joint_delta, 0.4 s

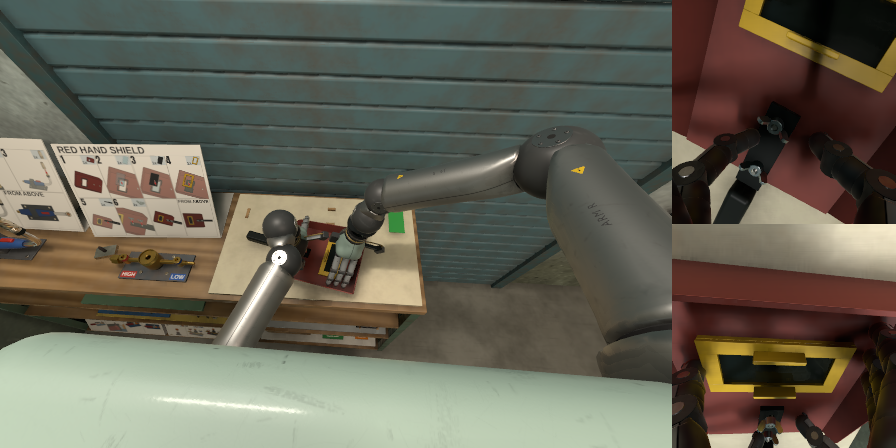R joints 82 11 -126 87 -37 0 -14, 464 23 34, -4 29 -96, -100 -1 4, 126, tips 0 -76 145, 23 75 146, 0 74 147, -23 75 147. L joints -2 2 -22 106 36 -89 -5, 476 136 46, 23 -6 -97, -96 -15 -22, 40, tips 0 30 145, 23 -102 129, 0 -28 146, -23 -102 129. Torso joints 907. Base. Head 4 57. Camera 123 4 770, 54 4 -84, 8 -100 0

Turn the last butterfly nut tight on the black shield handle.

R492498496493506501493491t500509503i500490503m500500500r500500500 L495479571498476499451499t500499500i500500500m500500500r500500500 B500500500 E499500
